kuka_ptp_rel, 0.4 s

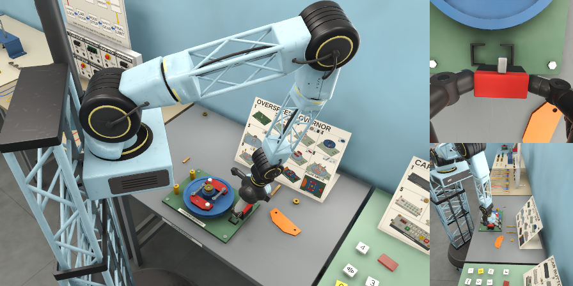R joints 8 68 11 126 -9 -4 -31, 436 80 81, -15 20 -97, 80 60 0, 53, tips 0 -40 166, 30 95 177, 0 37 165, -30 94 176. Torso joints 811. Base. Camera 132 -741 1151, 17 73 -66, 97 -22 0

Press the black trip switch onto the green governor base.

PTP_REL {A1 -1.05, A2 0.88, A3 -0.39, A4 1.37, A5 -0.44, A6 -2.33, A7 -0.42}
GRIP(38.3)
